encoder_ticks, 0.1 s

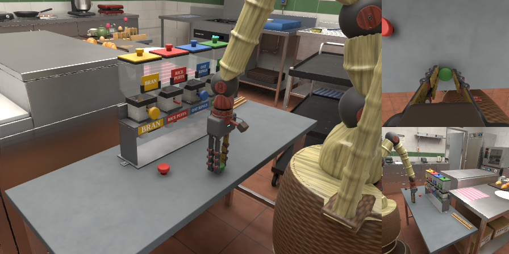R joints -24 14 16 131 0 19 21, 375 150 31, -1 -1 -100, 6 -100 1, 37. Torso joints 110. Base. Camera -149 815 566, 64 -64 -43, -70 -72 3
1780,2211,2235,3537,2044,2263,2282,37,110,0,0,2048

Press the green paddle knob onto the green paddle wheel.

1781,2211,2235,3536,2044,2263,2282,30,110,0,0,2048
